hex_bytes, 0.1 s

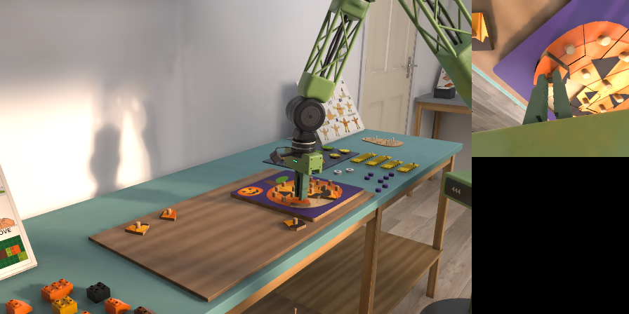R 182 460 1181, -1 100 -1, -49 0 87, 10. Base. Camera 497, 0 28 96, 100 0 0

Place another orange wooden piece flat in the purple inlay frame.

80280681A800800800ED7800800800
